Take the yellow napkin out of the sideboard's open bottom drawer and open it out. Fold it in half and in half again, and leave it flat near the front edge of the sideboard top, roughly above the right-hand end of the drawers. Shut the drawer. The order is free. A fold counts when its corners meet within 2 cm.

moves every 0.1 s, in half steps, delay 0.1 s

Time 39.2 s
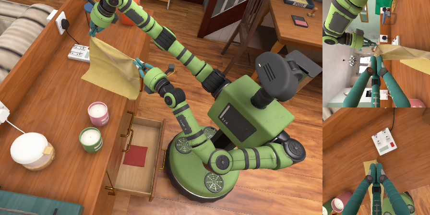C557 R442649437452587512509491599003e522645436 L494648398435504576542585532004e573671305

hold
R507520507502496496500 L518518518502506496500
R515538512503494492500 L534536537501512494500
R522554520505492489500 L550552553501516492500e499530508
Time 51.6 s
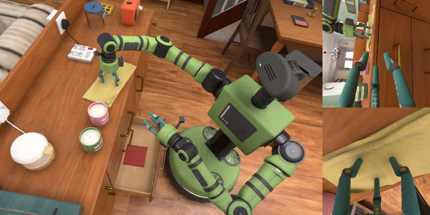C557 R462696412500600500520500598069e521662442 L512695359434518573557575534041e597700268

R483444454498500500490
R473452416500500500460
R466472393500500500460
R464492389500500500460
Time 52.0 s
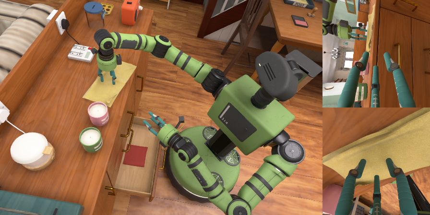C557 R459688404500600499520501598035e516656431 L512695359433518573557575534041e597700268

R472514404500500500477
R482530424
R496540446
R506540463
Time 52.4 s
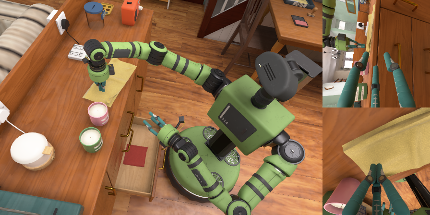C557 R454691388501600500520500598002e513656419 L512695359434518573557575534041e597700268

R519528472
R527516471
R533506468
R535502466
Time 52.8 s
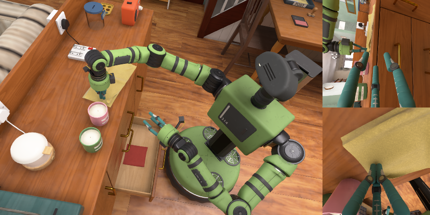C557 R458695383500600500520500598002e513658421 L512695359434518573557575534041e597700268

R535500466e505498510
R535500468e503494506
R535500468500500500500
R533500468
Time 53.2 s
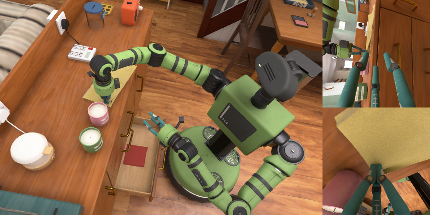C557 R463695377500600500520500598002e513658423 L512695359434518573557575534041e597700268

R524504477
R513506487
R504508496
R500502500
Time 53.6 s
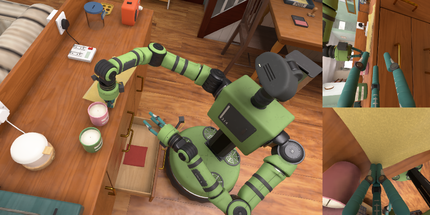C557 R466696374500600500520500598002e513658423 L512695359434518573557575534041e597700268

R498482502
R495460509
R489438531
R485432552
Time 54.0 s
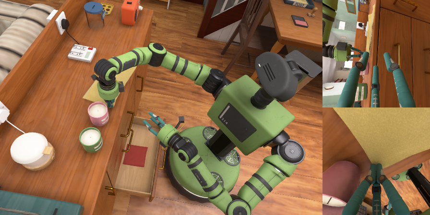C557 R466691375500600500520500598002e513656422 L512695359434518573557575534041e597700268

R487450550
R493472531
R497492510
hold
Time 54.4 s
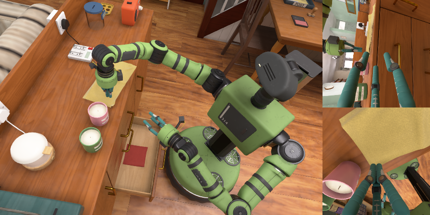C557 R464684382500600499520501598002e514654423 L512695359434518573557575534041e597700268

hold
hold
R496502517500514500518
R489502533500528500500
R485504548500542500500
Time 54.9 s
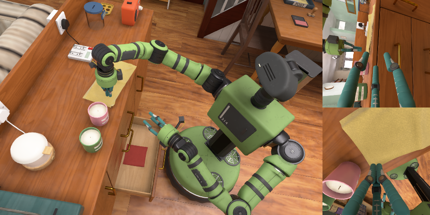C557 R464685383500600500523500597007e514654424 L512695359434518573557575534041e597700268

R483504552500546500500
R483504550500546500500
R481504550500546500496
R481504550500544500500
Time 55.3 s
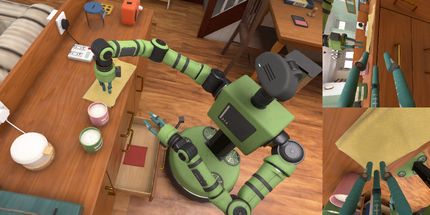C557 R461685392500600500550500586020e515655427 L512695359434518573557575534041e597700268

R483504552500546500500
R483504552500546500504
R483504552500546500509
R483504552500544500500e508496515
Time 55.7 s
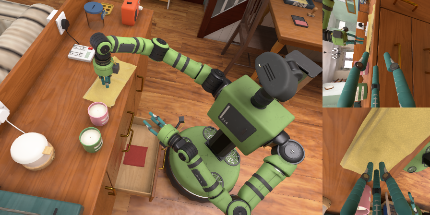C557 R458686401500600499571501570025e516656430 L512695359434518573557575534041e597700268

R485508552500544500500
R489518551500542500500
R495530551502540500500
R501542544502532500500
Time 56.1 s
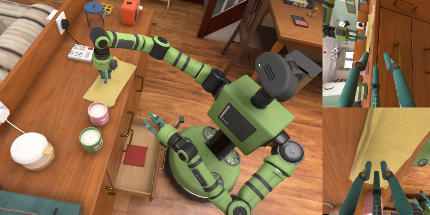C557 R457687408500600499585501553025e517656433 L512695359434518573557575534041e597700268

R506546534500524500500
R506538519500514500500
R503528510
hold
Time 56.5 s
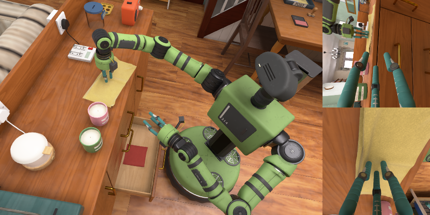C557 R457695414500600500591500541025e519660438 L512695359434518573557575534041e597700268

hold
hold
hold
R500502500500500500490
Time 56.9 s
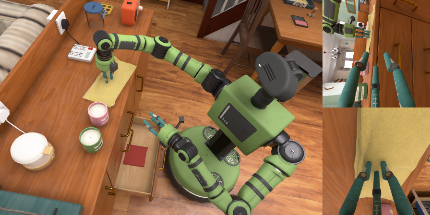C557 R457695414500600500591500541025e519660438 L512695359434518573557575534041e597700268

R500502500500500500490
R500502500500500500490
R500502500500500500492
R500502500500500500492
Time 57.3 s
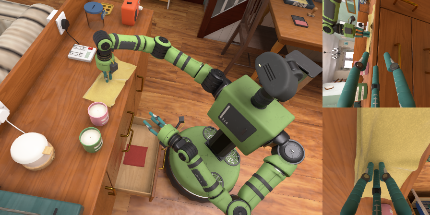C557 R457696414500600500591500541005e519660438 L512695359434518573557575534041e597700268

R500500500500500500495
hold
hold
hold
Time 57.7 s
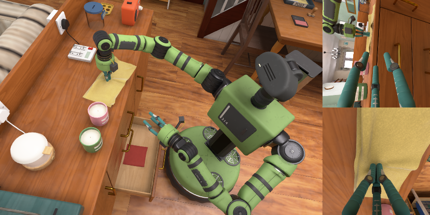C557 R457696414500600500591500541003e519660438 L512695359434518573557575534041e597700268

hold
R498498500
R498494500
R490494503
R486496503
R486504503
R490508501500500500525
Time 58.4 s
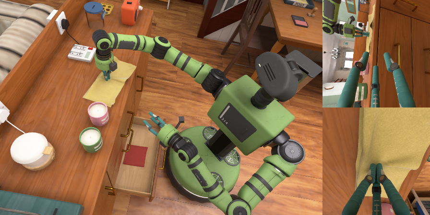C557 R456695414500600500591500541003e518660436 L512695359434518573557575534041e597700268

R496508500
hold
R500504502
R500502502500500500504
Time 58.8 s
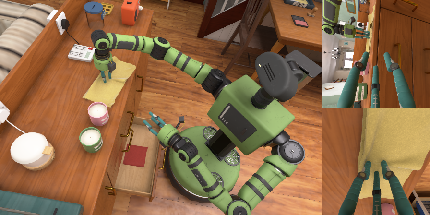C557 R455695414500600500591500541028e518660436 L512695359434518573557575534041e597700268

R500488502
R504474502500500500539
R530472495
R557480490
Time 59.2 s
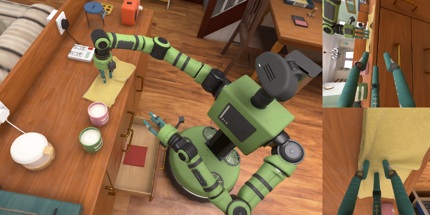C557 R455693415500600500591500541054e518659436 L512695359434518573557575534041e597700268

R557494490
R538500496
hold
hold
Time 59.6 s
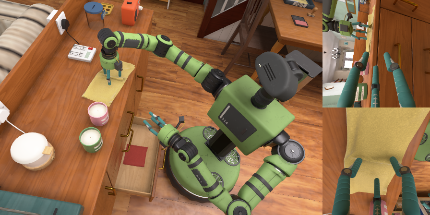C557 R463692413499600500591501541071e522661442 L512695359434518573557575534041e597700268

R500500500
hold
R511498505500500500470
R528498515
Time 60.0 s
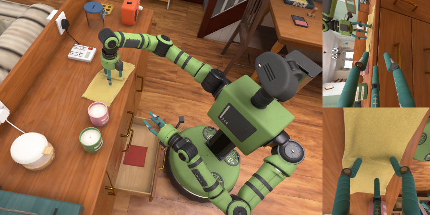C557 R464692413500600500591500541059e522661442 L512695359434518573557575534041e597700268

R539504524
R539514524
R526522515
R513524507
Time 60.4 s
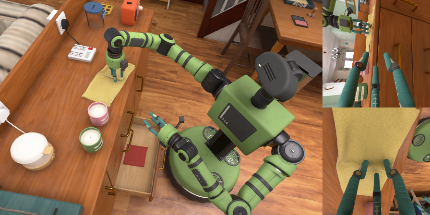C557 R469693417499600500591501541041e526663449 L512695359434518573557575534041e597700268

R504518502
hold
R500506500500500500511
hold
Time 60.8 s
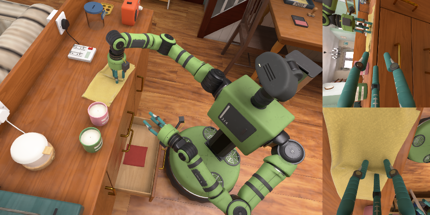C557 R470695417500600500591500541044e526664450 L512695359434518573557575534041e597700268

hold
hold
R500502502500500500511
R500504502
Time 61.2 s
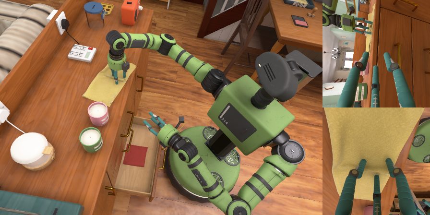C557 R470696417500600500591500541062e526664450 L512695359434518573557575534041e597700268

R500504500500500500512
R500504500
hold
R500502500
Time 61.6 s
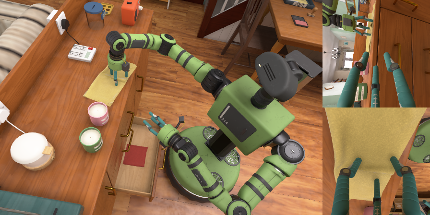C557 R470696417500600500591500541074e527664450 L512695359434518573557575534041e597700268

R500494500
R500480500
R481472494500500500497
R450474481
R439486476e464472442
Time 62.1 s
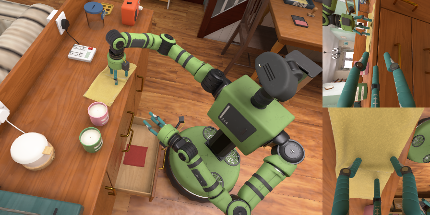C557 R469693417500600500591500541071e524663447 L512695359434518573557575534041e597700268

R452496481
hold
hold
hold
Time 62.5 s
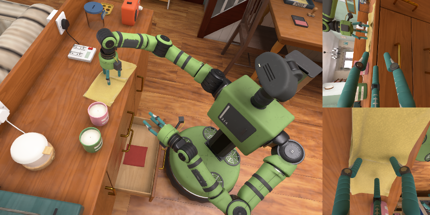C557 R462692414500600500591500541071e521660441 L512695359434518573557575534041e597700268

R500500498
hold
hold
hold
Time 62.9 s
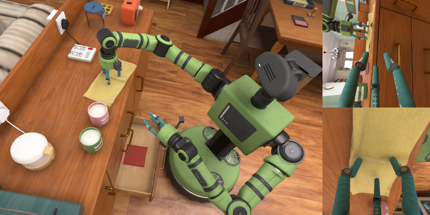C557 R462692414500600500591500541071e521660441 L512695359434518573557575534041e597700268

R519496504500500500465
R535494508
R548494513
R546500513
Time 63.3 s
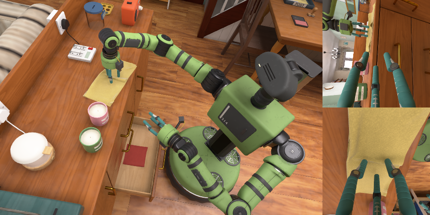C557 R466691415500600500591500541035e523661445 L512695359434518573557575534041e597700268

R531510509
R517520504
R506524501
R502522500500500500511
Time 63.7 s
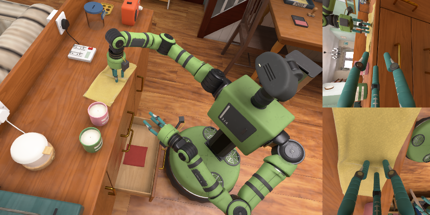C557 R470694416500600500591500541036e526663449 L512695359434518573557575534041e597700268

R500516498
R498508498500500500518
R498504496
R498504496500500500512
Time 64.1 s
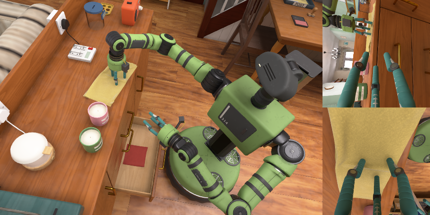C557 R470696416500600500591500541058e526664449 L512695359434518573557575534041e597700268

R500504496
R500504496500500500512
R500504496
R498506496
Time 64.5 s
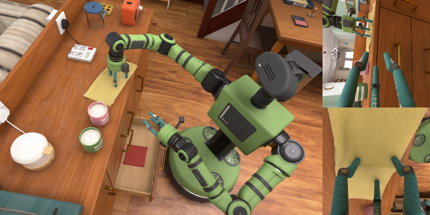C557 R470696415500600500591500541079e526664449 L512695359434518573557575534041e597700268

R498506496
R500502498
R500488498
R494476499500500500490
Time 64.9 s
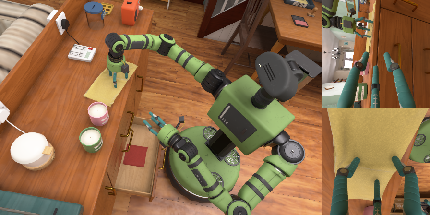C557 R470697415500600500591500541079e526664449 L512695359434518573557575534041e597700268

R468470497498500500490
R445476496500500500492
R447486496
R467496495
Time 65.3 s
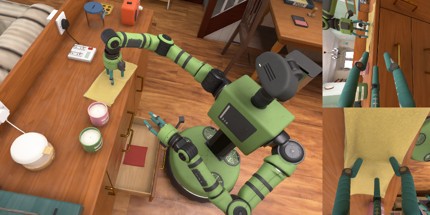C557 R463692414500600500591500541069e522661442 L512695359433518573557575534041e597700268

hold
hold
hold
hold
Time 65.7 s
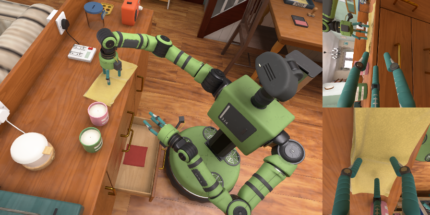C557 R462692414500600500591500541071e521660441 L512695359434518573557575534041e597700268

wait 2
R496510502
R492522503
R492528503
R494526503
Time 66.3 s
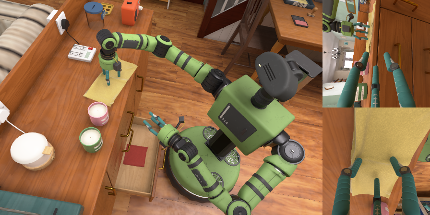C557 R461695414500600500591500541071e521661441 L512695359434518573557575534041e597700268

R498516500
hold
hold
hold
R509504493 L498506514491502513503
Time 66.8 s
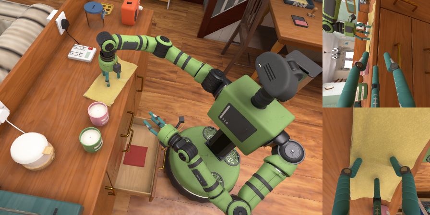C557 R461696414500600500591500541071e521662441 L512695359434518573557575534041e597700268

R520504484 L495512531482504524504
R527504475 L495516545473506533500
R531504473 L493516549472506535500e479514532
R531504471 L487514552470506535500e476510535
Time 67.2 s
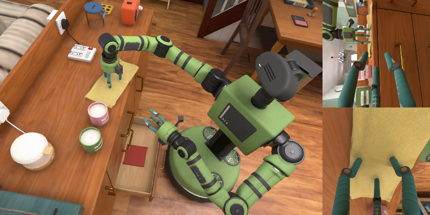C557 R464696411500600500591500541071e522662443 L512697364433516572545586523045e595702272

R531504471e509498513 L482512556472506535503e470504539
R529504473 L474508561471506533500e465496546
R529504475 L467502564471504533500e459488551
R529504475 L463500564471504531500e456480555
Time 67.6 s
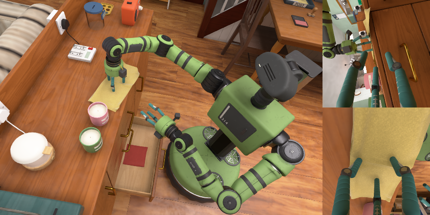C557 R469696406499600500591500541071e523662445 L507699376432514572525597505048e590702279

R527504475 L460498563471504529500e458476555
R524504477 L466498554476504523500e465478548
R518504482 L472498541482504518500
L484500524489502511500
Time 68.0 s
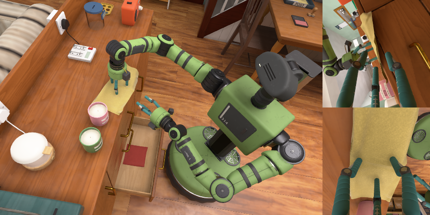C557 R473696402500600500591500541071e523662445 L502698384432514572511599491048e584698288

L493500511
R502504498
hold
hold
hold
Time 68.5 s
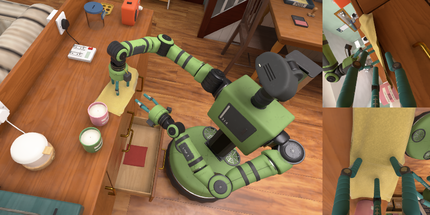C557 R473696402500600500591500541071e523662445 L502698385432514572509599490048e583698289

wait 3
L484504522505492506508
L470506539509486511500
L470506541509486511500e504558572
L480502524507490507500e498518536
Le490482501
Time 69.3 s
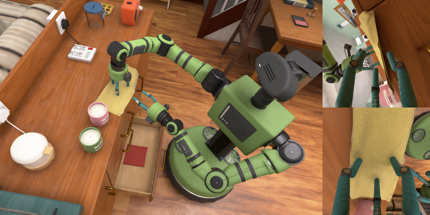C557 R473696402500600500591500541071e523662445 L498699391427507568505600495056e583706299

Le489470487
L500502500e486462483
L493502507
L480502518502498502500
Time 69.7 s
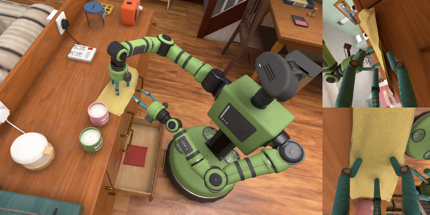C557 R473696402500600500591500541071e523662445 L498699391426506567504600496056e581701297

L469502529
L463504534
L467502530500498500500
L472502523500498500495
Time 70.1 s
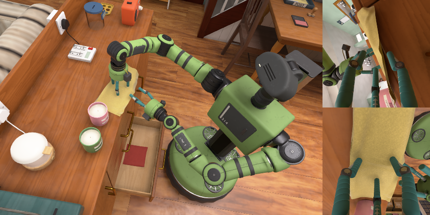C557 R473696402500600500591500541071e523662445 L493699395426505567504600497056e579700304

L484498516
L491496509
hold
L498498500
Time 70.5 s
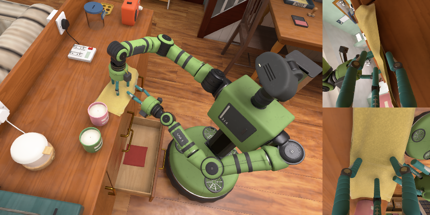C557 R473696402500600500591500541071e523662445 L490699398425505566504600497051e579700307

hold
hold
L500500500500500500460
L500500500500500500460
L500500500500500500460
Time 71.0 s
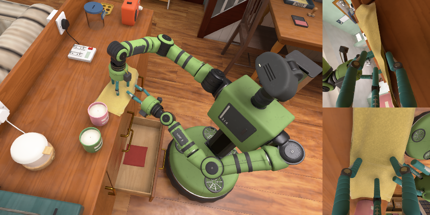C557 R473696402500600500591500541071e523662445 L490699398425505566504600497032e579699307

L498502500500500500468
hold
hold
hold
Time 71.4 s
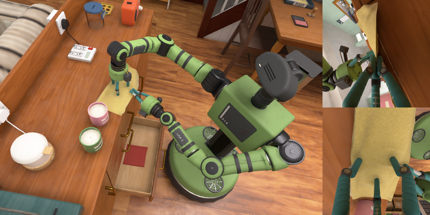C557 R474696402500600500591500541071e523662445 L490699398425505566503600497005e579700307

L500502500
hold
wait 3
R485480510500500500490
R470458517500500500490
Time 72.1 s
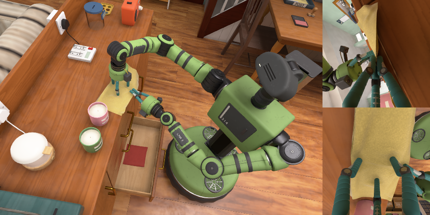C557 R473696402500600500591500541069e523662445 L490699398425505566503600497005e579700307

R443450532500500500490
R430464540500500500465
R441482534
R464496520500500502500
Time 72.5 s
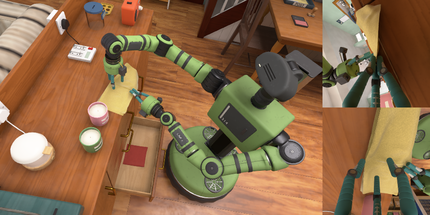C557 R465689407500600500591500541038e520659439 L490699398425505566504600497005e579700307

hold
hold
hold
hold
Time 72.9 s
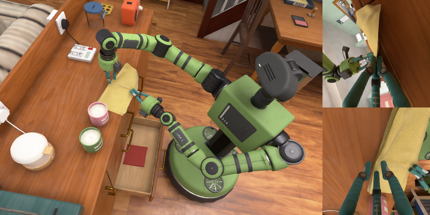C557 R462689409499600500591500541026e520658439 L490699398425505566504600497005e579700307

hold
hold
R500518500
R500534500
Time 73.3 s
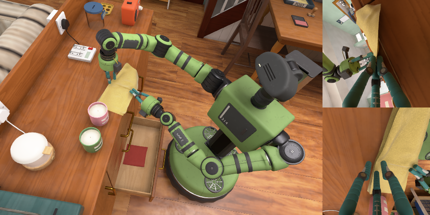C557 R462689409499600500591501541026e520659439 L490699398425505566504600497005e579700307

R500542502
R500536500
R500522500
hold
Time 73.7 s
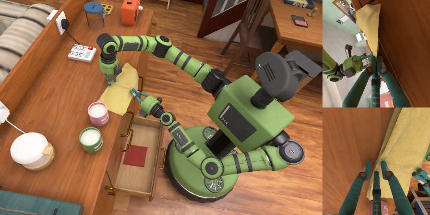C557 R462695409499600500591501541026e520661441 L490699398425505566504600497005e579700307

hold
hold
R500506500500500498474
hold
